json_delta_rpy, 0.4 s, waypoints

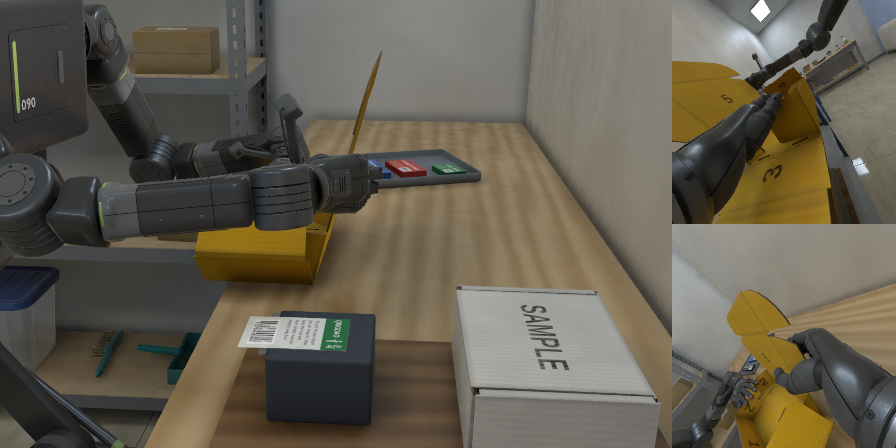R 577 -77 1011, -51 84 -18, 85 52 0, 45, tips 19 42 121, 21 102 125, 4 102 125, -13 103 121, -28 101 104. L 403 185 835, 12 -61 -79, -26 75 -61, 28, tips 50 -105 75, 27 -144 97, 4 -153 102, -18 -145 97, -39 -122 86. Base. Camera 890 -1153 1302, -25 91 -32, 96 27 1

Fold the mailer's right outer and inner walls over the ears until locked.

{"right": {"position": {"x": -1.0, "y": 9.5, "z": -0.3}, "rotation": {"roll": 0.1, "pitch": 0.1, "yaw": -0.3}, "thumb": {"thumb_x": 0.1, "thumb_y": 0.2, "thumb_z": 0.0}, "index": {"index_x": 0.1, "index_y": 0.0, "index_z": 0.0}, "ring": {"ring_x": -0.3, "ring_y": -0.6, "ring_z": -0.2}, "little": {"little_x": -0.3, "little_y": 1.3, "little_z": -0.8}}, "left": {"position": {"x": 0.9, "y": -0.5, "z": -8.0}, "rotation": {"roll": 0.2, "pitch": 2.4, "yaw": -0.1}, "grip": 0.31, "thumb": {"thumb_x": 1.0, "thumb_y": 1.2, "thumb_z": 1.4}, "index": {"index_x": 0.1, "index_y": 0.5, "index_z": 0.5}, "middle": {"middle_x": 0.4, "middle_y": 0.0, "middle_z": -0.2}, "ring": {"ring_x": 0.0, "ring_y": 0.0, "ring_z": 0.1}, "little": {"little_x": -2.7, "little_y": 3.2, "little_z": 3.3}}, "base": {"forward": 0.1, "left": 0.0, "turn_left": 0.0}}
